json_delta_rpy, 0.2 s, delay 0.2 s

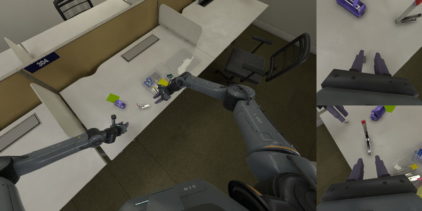R 546 -79 834, -3 71 -71, 100 4 0, 36. L 429 193 794, 45 -20 -87, -33 -94 5, 33. Camera 214 -14 1583, 35 -9 -93, -25 -97 0

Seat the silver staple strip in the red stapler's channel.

{"right": {"position": {"x": 0.3, "y": -6.7, "z": -1.2}}, "left": {"position": {"x": -4.8, "y": 4.1, "z": 0.0}, "rotation": {"roll": 1.4, "pitch": 1.1, "yaw": 3.7}}}
